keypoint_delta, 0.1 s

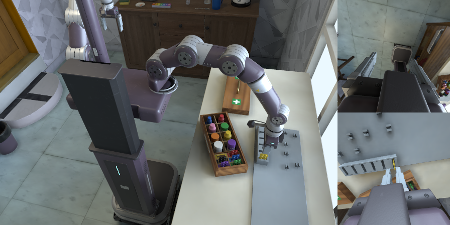R 362 935 654, -1 100 0, -25 0 -97, 15. L -379 707 1400, 0 100 0, 96 0 -26, 94. Base. Camera 1045, -5 72 69, 100 7 0

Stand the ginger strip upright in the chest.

R500508500500500500500500500 L500500500 B500500500
